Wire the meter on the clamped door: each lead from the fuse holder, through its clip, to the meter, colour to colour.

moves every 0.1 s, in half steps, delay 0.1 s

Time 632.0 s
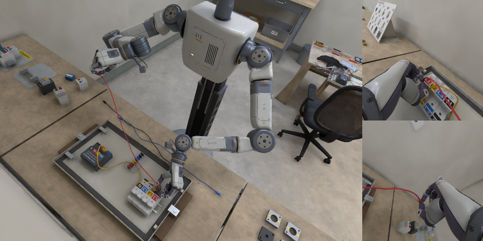C549 R431655434440580500435451442000t518536607i519555609m507545563r490543556l478542551e434662511 L507712331435563458449506586000t518463605i520449606m506457572r490460564l479461558e607673378

L501528502t499498500i499501500m500500501r500500501l500500501
L502534499t499494497i501505497m500500497r500500497l501499498
L502536499t499492497i501508497
L502530499i501507497m500500497r500500497l501500497
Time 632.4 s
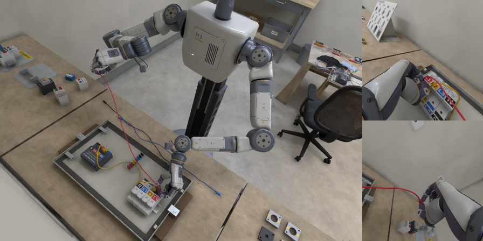C549 R431655435440580500435451442000t518536607i519555609m507545563r490543556l478542551e434662511 L507714332434562457449506586000t521461604i521450605m506457571r490460563l479461558e606673378

Lm500500497r500500497l500500498
Li499505498m500500497l500500498
Lm500500497r500500497l500500498
hold
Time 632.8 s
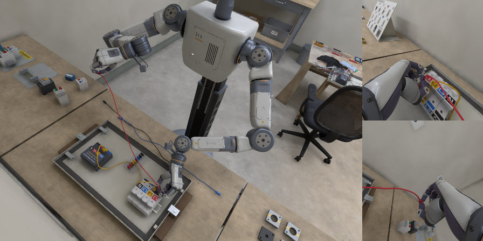C549 R431655435440580500435451442000t518536607i519555609m507545563r490543556l478542551e434662511 L507714332434562457449506586000t522461603i523451605m506457567r490460560l479461555e606673379

L502520496m500500497r500499497l500499498
L502508499
L502500499t497495499i498504499l500500499
L499500498t497499500i497499500m500500503r500500502l501500501
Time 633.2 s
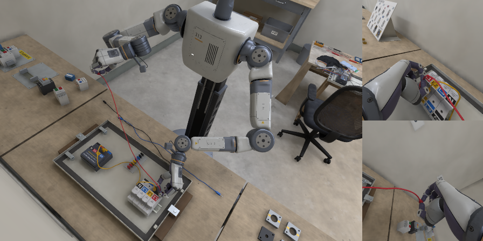C549 R431655434440580500435451442000t518536607i519555609m507545563r490543556l478542551e434662511 L507714332435563458450505586000t521461604i522451606m506457565r490459558l478460553e606673378

L502500499t496505502i496491502m500500506r500501504l501502503
L502502499t497507502i497488502m500500509r500500508l500501505
Lt497507503i497489502
Lt497506502m500500502l500500503
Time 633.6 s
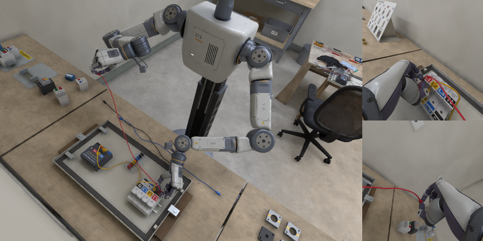C549 R431655434440580500435451442000t518536607i519555609m507545563r490543556l478542551e434662511 L507714332435563458449506586002t519465605i518439608m506457574r490460565l479461558e607673378

Lt497506502i500499500m500500501
hold
R497500500 L502502503t498502501
R497496502 L510498507t500499500
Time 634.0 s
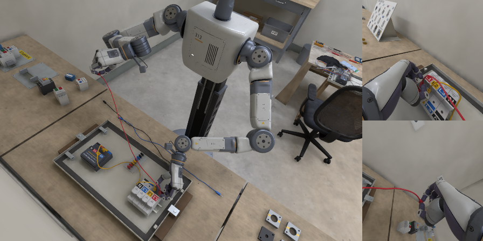C549 R430655434440580500435451442000t518536607i519555609m507545563r490543556l478542551e434662511 L507714332435563458450505586007t516470607i518438608m506457575r490459566l479461559e607673379

R495488504 L523492518500502500500t501498499
R494480505 L533484533502508496500e541484495
R492476506 L533466550506518491500e553470489
R490474507 L523444570508536484500e562452480
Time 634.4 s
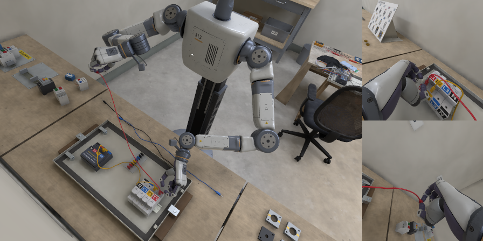C549 R429651435440580500435451442000t518536607i519555609m507545563r490543556l478542551e433661511 L513710340434567465457505590006t517468606i518438608m506457575r490459566l479461559e614671378

R490474507 L509426585514552478500e557438473
R489472505 L499412597516562474500e547426469
R489472505 L480410596516566471500e518428467
R487472507 L453424586517564473500e477440465
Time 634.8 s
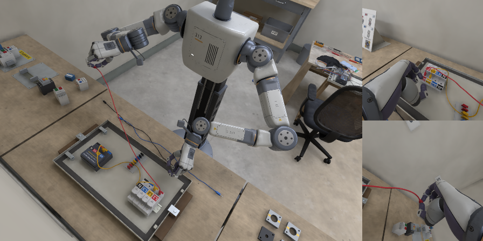C549 R427646436440580500435451442000t518536607i519555609m507545563r490543556l478542551e432658511 L513696357438578494491501600006t517468606i518438608m506457575r490459566l479461559e623658372

R487476507 L419442568516560474500e434456464
R486476505 L385460553515556477500e392468467
R488478504 L364470544514552478500e365472474
R491486504 L363478539512548479500e359474486
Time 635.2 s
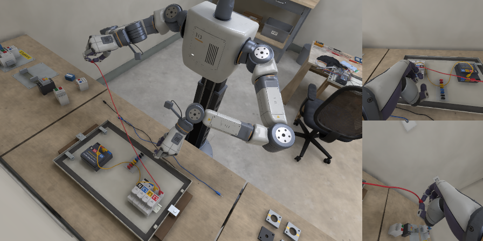C549 R425641437440580500435451442000t518536607i519555609m507545563r490543556l478542551e430655511 L494687370456586523529489595006t517468606i518438608m506457575r490459566l479461559e604651366

R495490504 L381480534510540483500e374474497
L413484526508530487500
L447490516504518492500
R502500499t502524482i505477480 L477496506
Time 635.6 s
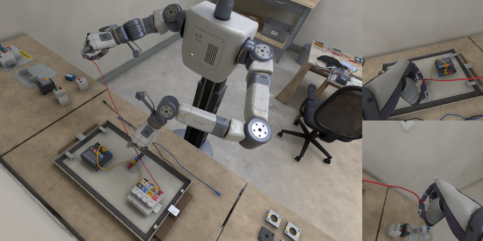C549 R424640438440580500435451442000t518536607i519555609m507545563r490543556l478542551e430655511 L475684376472589537548480586006t517468606i518438608m506457575r490459566l479461559e584646366

L494500502500502500500
L502502499
hold
hold
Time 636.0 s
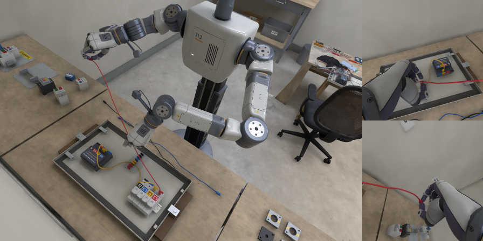C549 R424640437440580500435451442000t517536607i519555609m507545563r490543556l478542551e430655511 L475684376472589537548480585006t517468606i518438608m506457575r490459566l479461559e583646366

L495498504496510501500
L491498509488522501500
L488496514484530502500
L487496517484534502500
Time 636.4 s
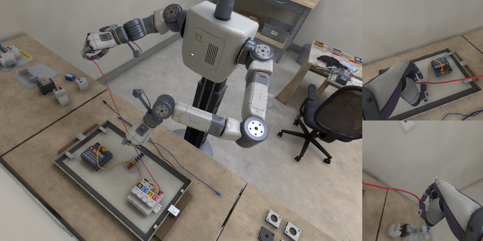C549 R424640437440580500435451442000t517536607i519555609m507545563r490543556l478542551e430655511 L473684378476591534560487579006t517468606i518438608m506457575r490459566l479461559e582646366

L486496518484534502500
L486496518484534502500
L487506517488524501500
L491520511493512500500t500498500i500502500
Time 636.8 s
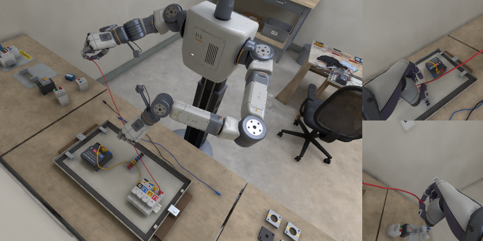C549 R424640437440580500435451442000t517536607i519555609m507545563r490543556l478542551e430655511 L471683381481594529574494567006t517468606i518438608m506457575r490459566l479461559e580645366

L496526508t500496500i500505500
L498518504500500500500t500496500
L498508501t500497500i500505500
Lt500498500i501505500
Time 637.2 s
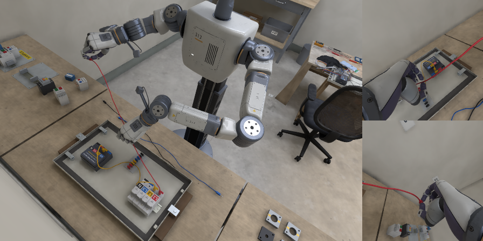C549 R424640437440580500435451442000t517536607i519555609m507545563r490543556l478542551e430655511 L470687382482594529575494566000t517464606i518444608m506457575r490459566l479461559e580647367

Lt500498500i501505500
Lt500502500i500501500
Lt500499498i500503498m500500499r500500499
Lt501496497i501505497m500500497r500500497l500499498
Lt501494497i501506497l501500497
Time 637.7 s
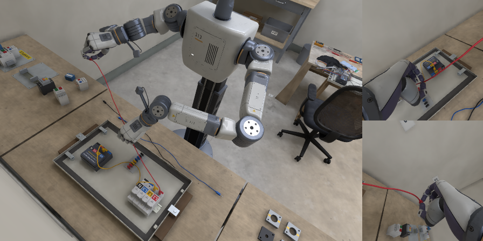C549 R424640437440580500435451442000t517536607i519555609m507545563r490543556l478542551e430655511 L470687382482594529575494566000t518463605i519448607m506457573r490459565l479461559e580647367

Lm500500497r500500497l501499497
Lt500495498i501504498m500500497r500500497l501499498
Lm500500497l500500498
Li501505498m500500497r500500497l500500498
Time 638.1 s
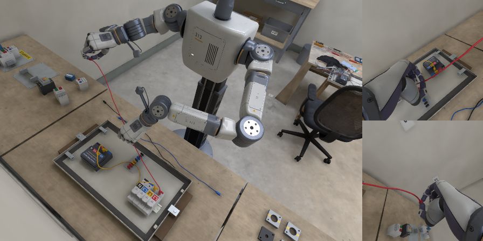C549 R424640437440580500435451442000t517536607i519555609m507545563r490543556l478542551e430655511 L470687382482594529575494566000t518462605i520449607m507457569r490459561l479460555e580647367

R500506497 L500504500t500495498m500500497l500500498e499494498
R495522489 L503512493495498496500m500500497r499500497l500499498
R488546474t503523484 L507524483489494491500t500494498m500500497l500499498
R478578456 L511540470480490482500i501505497m500500497r500499498
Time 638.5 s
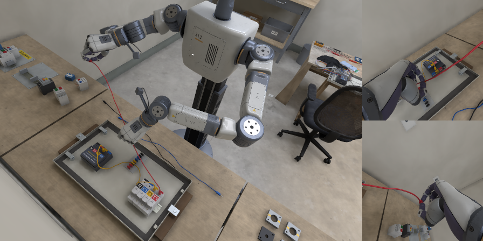C549 R423644435440580500435451442000t517536607i519555609m507545563r490543556l478542551e431657512 L471690380484595526574494567000t518462606i520449607m507457565r490460558l479460552e579646367

R471606439 L514554461475486476500m500499498r500499498l500499499
R468620432e522542499 L516562454471484474500t500494497i500506496l500499499
R469624429e522540489 L518564453470484472500m500499499r500499499
R467626427e524542482 L519566452468484473500m500499499
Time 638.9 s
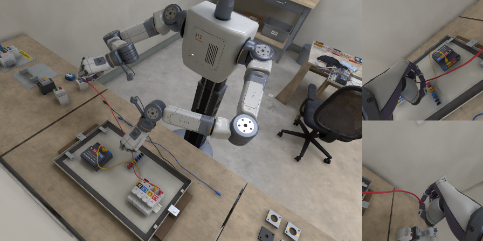C549 R417669421440580501434452442000t517536607i519555609m507545563r490543556l478542551e435665511 L475703370502600504565496576000t518461606i519449608m507456563r490458556l478458551e573646369

R469626433e528542477 L516564454470486475500r500498499
R470622445e527538483 L514562461475488479500
R472620461e526534491 L511556470480490482500
R476614483e522530504 L507550485
